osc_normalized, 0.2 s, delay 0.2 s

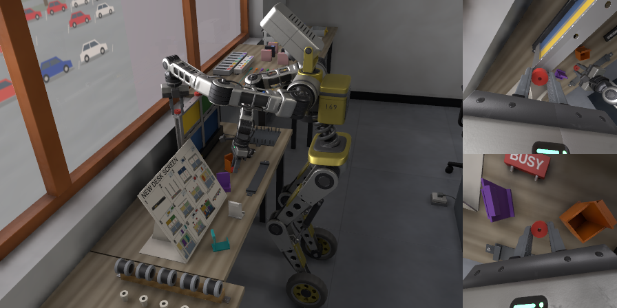R 330 179 53, 22 13 -97, 51 -86 0, 29. L 557 237 338, 0 -1 -100, -87 -50 0, 29. Base. Camera -246 1697 1055, 31 -81 -50, -94 -34 -4

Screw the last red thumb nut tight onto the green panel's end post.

[0.000, 0.000, 0.000, 0.000, 0.000, 0.000, 0.64, 0.000, 0.000, 0.000, 0.000, 0.000, 0.000, 0.64, 0.000, 0.000, 0.000]
